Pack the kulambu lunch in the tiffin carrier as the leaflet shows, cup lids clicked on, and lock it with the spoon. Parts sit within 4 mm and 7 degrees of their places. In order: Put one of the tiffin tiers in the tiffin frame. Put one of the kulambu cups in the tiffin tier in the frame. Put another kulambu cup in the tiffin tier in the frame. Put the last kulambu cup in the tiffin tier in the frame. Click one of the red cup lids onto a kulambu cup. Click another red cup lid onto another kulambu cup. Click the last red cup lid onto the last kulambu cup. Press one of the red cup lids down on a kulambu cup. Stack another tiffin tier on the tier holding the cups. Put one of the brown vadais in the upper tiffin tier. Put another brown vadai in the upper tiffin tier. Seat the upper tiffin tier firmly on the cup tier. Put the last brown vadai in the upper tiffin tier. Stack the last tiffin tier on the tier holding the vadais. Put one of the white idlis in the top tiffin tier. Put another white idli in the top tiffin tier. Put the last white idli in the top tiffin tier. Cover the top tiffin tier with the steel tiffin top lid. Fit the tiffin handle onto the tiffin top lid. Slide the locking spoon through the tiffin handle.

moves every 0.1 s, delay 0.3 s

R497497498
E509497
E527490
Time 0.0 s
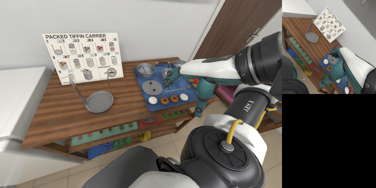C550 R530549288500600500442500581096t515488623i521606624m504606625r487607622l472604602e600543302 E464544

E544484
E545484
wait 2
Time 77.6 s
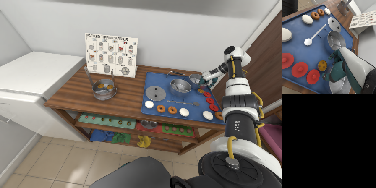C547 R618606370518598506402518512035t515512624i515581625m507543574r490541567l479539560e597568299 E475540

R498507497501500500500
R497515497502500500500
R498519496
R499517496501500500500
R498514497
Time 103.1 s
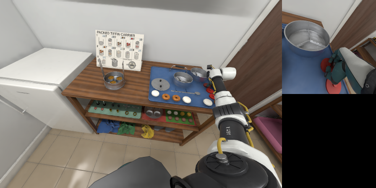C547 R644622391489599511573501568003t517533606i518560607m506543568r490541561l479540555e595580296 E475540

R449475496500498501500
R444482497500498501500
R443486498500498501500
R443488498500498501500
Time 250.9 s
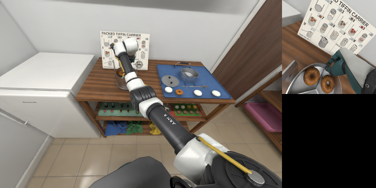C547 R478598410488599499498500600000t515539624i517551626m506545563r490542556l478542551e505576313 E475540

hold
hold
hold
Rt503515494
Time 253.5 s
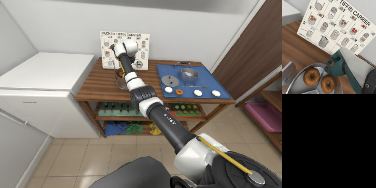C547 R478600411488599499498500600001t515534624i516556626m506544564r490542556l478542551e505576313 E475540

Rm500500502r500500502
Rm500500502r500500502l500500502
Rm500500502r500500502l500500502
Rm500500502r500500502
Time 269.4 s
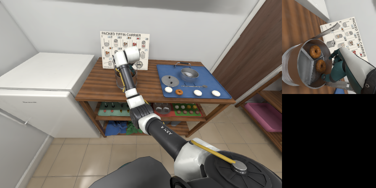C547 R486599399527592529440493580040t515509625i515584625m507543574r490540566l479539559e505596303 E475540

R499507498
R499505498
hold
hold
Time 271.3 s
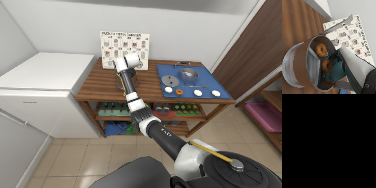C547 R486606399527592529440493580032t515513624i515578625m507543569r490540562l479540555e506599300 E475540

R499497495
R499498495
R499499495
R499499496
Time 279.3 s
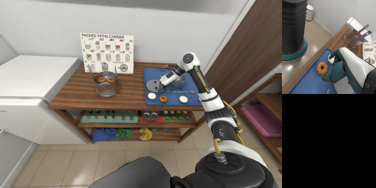C547 R544607352508599493402506480041t515508624i515585625m507543574r490540566l478539559e590588296 E475540

R499513499
R500510499
R500506499
R499502499
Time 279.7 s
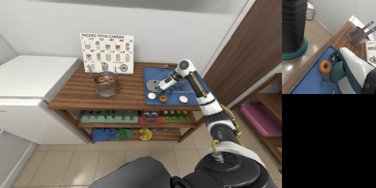C547 R544616352507599493402506480041t515508624i515585625m507543574r490540566l478539559e590592293 E475540

hold
hold
R500498498
hold
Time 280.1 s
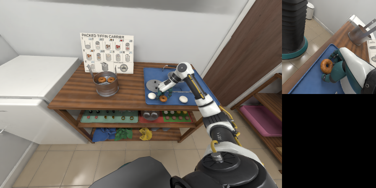C547 R544620352507599493402506480041t515508624i515585625m507543574r490540566l478539559e589594292 E475540

Rt500505500i500495500
hold
Ri500495500
Rt500504500i500495500
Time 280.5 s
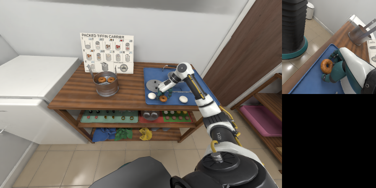C547 R544620352507599493402506480040t515509624i515585625m507543574r490540566l478539559e590593292 E475540

Ri500495500
Rt500502500i500497500
Rt500505500i501495500m500500498r500500497l501501498
Rm500500497
Rt501506500i501494500m500500497r500500497l501500497
Rt500506499m500500497r500500497l500500498
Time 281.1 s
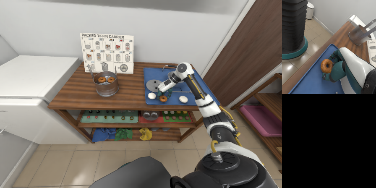C547 R544620352507599493402506480033t515513624i515579625m507543574r490540566l478539559e590593292 E475540

Rt500507499i500494499m500500497r500500497l500500498
R499496499m500500497l500500498
R499487499
R499475499500501500500t501506500m500501498r500501498l500501498
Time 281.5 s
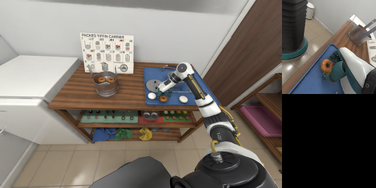C547 R544620352507599493402506480032t515514624i515578626m507543570r490540562l479540556e590593292 E475540

R496462503500503500500
R491454507500506501500
R483451513500511503500
R478454517500515504500
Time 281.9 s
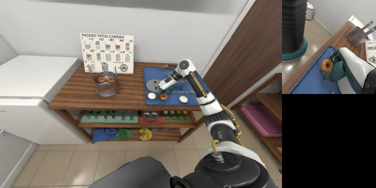C547 R544613352507599493402506481032t515514624i515578625m507544567r490540560l478540554e590591293 E475540

R475460518499517505500
R475465517500518505500
R475470516501518505500
R475473515502519506500
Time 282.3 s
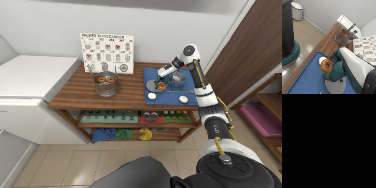C547 R536594358502600492400501498032t516514625i515578625m507544566r490541559l478541553e584588301 E475540

R474475515502519506500
R473475515502519505500
R470476516502518505500
R466475517502518505500
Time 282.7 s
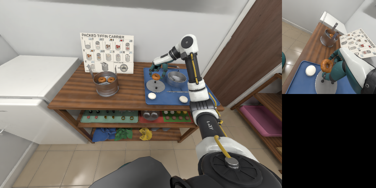C547 R526583366491599493403493525032t516514625i515578625m507544566r490541559l478541553e574587308 E475540

R460474517503517504500
R455474517503516502500
R452476516502512501500
R450478515500507500500
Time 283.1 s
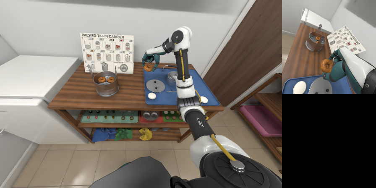C547 R512573374483599499414486549032t516514625i515578625m507544566r490541559l478541553e560588313 E475540

R448480512499501498500t499506500r500501500
R446483509499495496500
R444489503498490495500
R444494498498487494500
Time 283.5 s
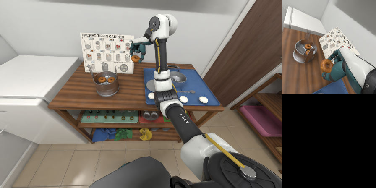C547 R493563381481598502423484561032t516514625i515578625m507544566r490541559l478541553e532583318 E475540

R446501492498484493500
R449507487498483492500
R454516481498482492500
R459522476498482493500
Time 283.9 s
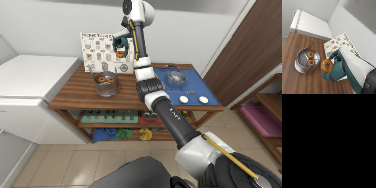C547 R470560383489599496414492550032t515514625i515578625m507544566r490542559l478541553e511569318 E475540

R466531473498484493500
R473537472499485494500
R481542475499489495500
R489540481499493497500
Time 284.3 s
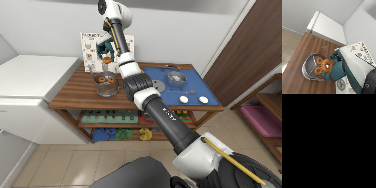C547 R454566376500600491404503529032t515514625i515578625m507544566r490542559l478541553e499561313 E475540

R495532489500497498500
R498524494
R500512497
hold
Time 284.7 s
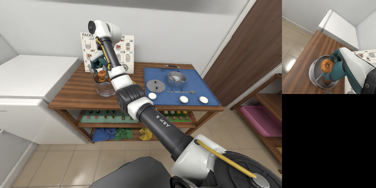C547 R445585366509599490401511512032t515514625i515578625m507544566r490542559l478541553e492570307 E475540

Rt501506499
hold
hold
R499507498
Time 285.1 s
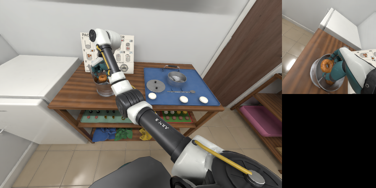C547 R445590366510599490401511512032t515514625i515578625m507544566r490542559l478541553e492575305 E475540

R499516498500499499500
R499521498
R499520498500500500500
R500518498
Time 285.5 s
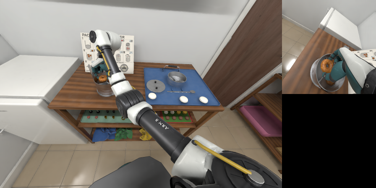C547 R445593365510599490401511512032t515514624i515578625m507544566r490542559l478541553e492576305 E475540

R500515499
R500512499
R500510498
R500508498
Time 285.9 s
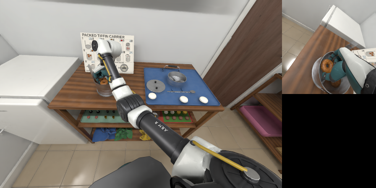C547 R445601365510599490401511512032t515514624i515578625m507544566r490542559l478541553e492580303 E475540

R499505498
hold
hold
R500499499
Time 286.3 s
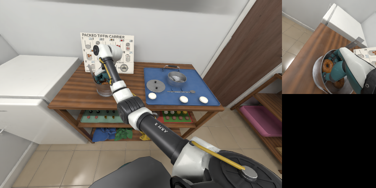C547 R445606365510599490401512512032t515514624i515578625m507544566r490542559l478541553e493583302 E475540

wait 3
Rt500503500i500497500
Rt499500500i500499500
Rt500498500i500502500
Rt500496500i500504500
Ri500504500
hold
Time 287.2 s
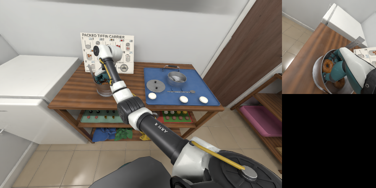C547 R445606366510599490401511512033t515513625i515578625m507544566r490542559l478541553e493583302 E475540

Ri500503500
hold
Ri500502500
Ri500502500
hold
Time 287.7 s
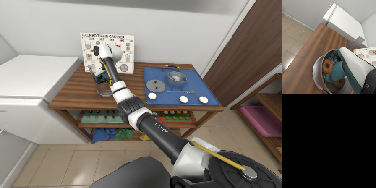C547 R445606366510599490401511512039t515509625i515582625m507544566r490542559l478541553e493583302 E475540

hold
R499488498
R499474498
R500459499501502500500m500499503r500500502l500500502
R501450500500505500500t500505500i500494500m500499508r500499507l501498506
R504445505501510500500t500511500i500487500
R509445510501515499500t500511500i500487500
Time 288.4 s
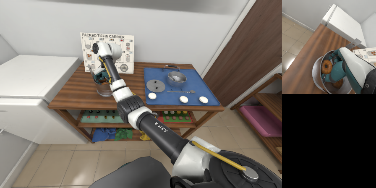C547 R445602365510599490401511512040t515509625i515584625m507544566r490542559l478541553e492581303 E475540

R516450517501518499500t500510500i500488500l500500501
R522457523501519499500t500509500i501489500
R527468526501519499500t500510500i501490500
R529476527502519499500t500510500i500495500
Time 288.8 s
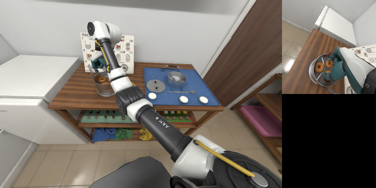C547 R447581368509599490404512525025t515518625i515573625m507543574r490541566l479539559e492570307 E475540

R531484527502520499500t500505500i500497500
R532489526502520499500i499500500
R532494524502519499500t500505498i501493498m500500499r500500499
R532497522502519499500t500501500i500499500m499500500r500499500
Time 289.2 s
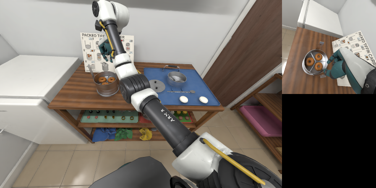C547 R458567379508599489415512551008t515529625i516562625m507543574r490541566l479539559e497560312 E475540

R532500520502519499500t500505499i500496499m500500499r500500499
R532502519502520499500t501508498i501493498m500500497r500500497l500500498
R532503517502519499500t500499500i500502500m500500501r500500501l500500501
R532504515502519499500i499504501m500500501l500500501
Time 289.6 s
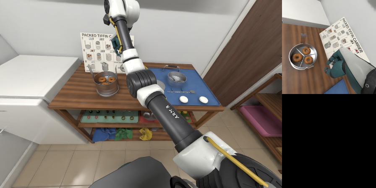C547 R470564388506599489430512570002t515533624i516559624m507543574r490541566l479539559e502558316 E475540

R532505514502519499500i499506502
R532506514501520499500
R532507512501519499500
R531508511502519499500
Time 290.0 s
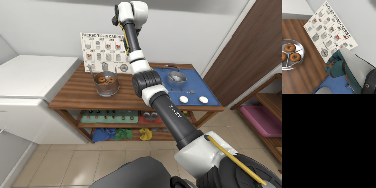C547 R485566398503599490456510589001t515535624i516558624m506543574r490540566l479539560e508560318 E475540

R532508510502519499500
R532508509502519499500
R533509508502520499500
R533510507501520499500
